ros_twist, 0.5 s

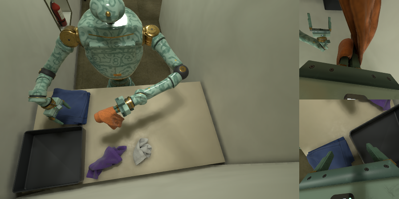R 447 -336 241, 19 28 -94, 96 -27 11, 101. L 521 -54 392, 36 -92 -13, 90 31 31, 6. Base. Camera 807 67 1186, -40 14 -90, 13 99 10

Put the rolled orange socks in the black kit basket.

right_twist: {linear: {x: 0.000, y: 0.000, z: 0.000}, angular: {x: 0.00, y: 0.00, z: 0.00}}
right_gripper: {position: 0.101}
left_twist: {linear: {x: 0.001, y: -0.001, z: -0.032}, angular: {x: 0.35, y: -0.58, z: -0.12}}
left_gripper: {position: 0.004}
cmd_vel: {linear: {x: 0.000, y: 0.000}, angular: {z: 0.000}}
